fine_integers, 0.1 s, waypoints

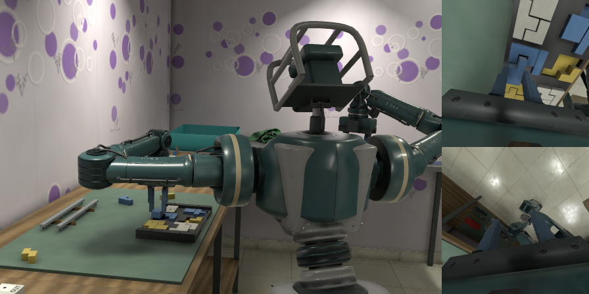R 341 -271 221, -1 0 -100, -78 -62 0, 57. L 318 373 63, 0 0 -100, -34 -94 0, 27. Base. Camera -1118 485 499, 96 -20 -17, -20 -98 3
34142,-27108,22083,28297,-13595,-94,5729,31772,37251,6324,-30939,5409,-25,2728,0,0,0

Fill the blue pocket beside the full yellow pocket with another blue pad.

34144,-27102,22095,28269,-13707,-84,5729,31942,37183,5643,-30940,5410,-32,2413,-34,-12,0
